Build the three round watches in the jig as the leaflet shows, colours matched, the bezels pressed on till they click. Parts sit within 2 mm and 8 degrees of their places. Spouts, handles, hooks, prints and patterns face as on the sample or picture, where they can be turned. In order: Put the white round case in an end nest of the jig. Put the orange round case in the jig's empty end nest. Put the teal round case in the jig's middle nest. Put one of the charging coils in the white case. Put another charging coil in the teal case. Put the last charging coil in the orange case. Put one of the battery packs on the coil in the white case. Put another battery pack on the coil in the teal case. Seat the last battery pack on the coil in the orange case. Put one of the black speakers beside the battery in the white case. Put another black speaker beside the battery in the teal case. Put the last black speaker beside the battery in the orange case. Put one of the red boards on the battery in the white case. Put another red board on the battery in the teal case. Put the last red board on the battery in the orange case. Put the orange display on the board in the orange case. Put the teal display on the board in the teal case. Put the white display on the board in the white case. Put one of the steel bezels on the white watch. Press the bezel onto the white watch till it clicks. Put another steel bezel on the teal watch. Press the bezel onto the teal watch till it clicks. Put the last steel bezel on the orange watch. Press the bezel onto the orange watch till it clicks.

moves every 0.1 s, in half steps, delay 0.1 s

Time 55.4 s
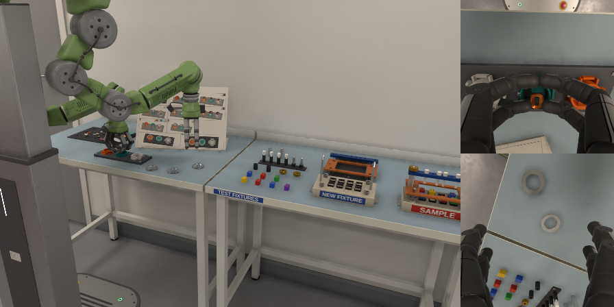C521 R462622601500600500491500600126t518426647i518574647m482574647r482426647e402578556 L381647631500600501408500539000t519508630i518495630m482486631r482513631e314599594

hold
hold
hold
hold
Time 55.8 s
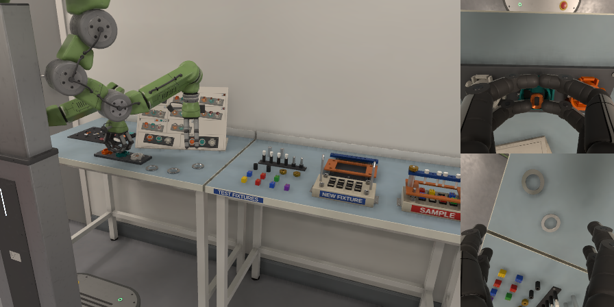C521 R462622601500600500491500600126t518426647i518574647m482574647r482426647e402578556 L381647630500600501408500539000t519508630i518495630m482486631r482513631e314599593

L497500503
hold
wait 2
L499504499497498500500
L497510500494496500500
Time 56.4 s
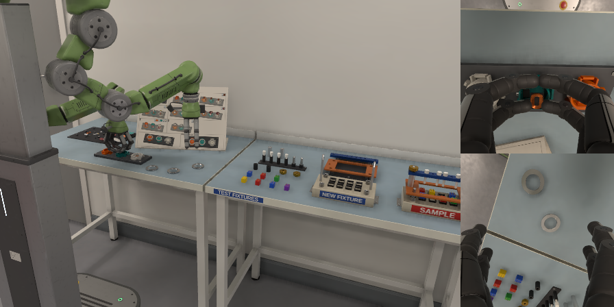C521 R462622601500600500491500600126t518426647i518574647m482574647r482426647e402578556 L380647631500600500408500539000t519508630i518495630m482486631r482513631e314599594

L499508501496496502500
hold
hold
hold
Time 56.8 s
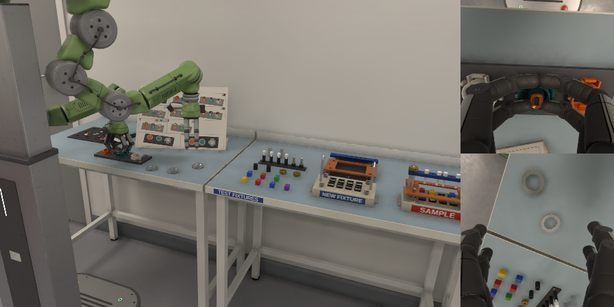C521 R462622601500600500491500600126t518426647i518574647m482574647r482426647e402578556 L381649631500600498407500537000t519508630i518495630m482486631r482513631e315599594

Lt500500499i500501499m500503498r500497498
Lt500506500i500494500m500499499r500501499
Lt500511501i500487501m500495500r500506500
Lt500512501i500486501m500493500r500507500
hold
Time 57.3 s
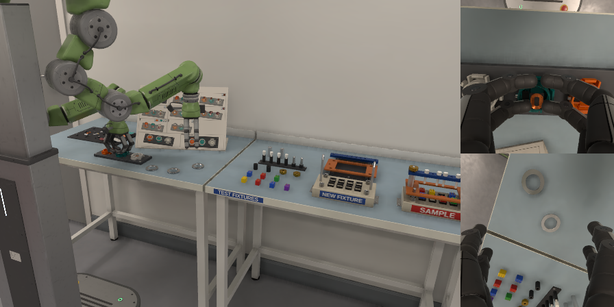C521 R462622601500600500491500600126t518426647i518574647m482574647r482426647e402578556 L380649631500600498407500537008t519513630i518490630m482485630r482515630e315599594

hold
hold
Li500499500
hold
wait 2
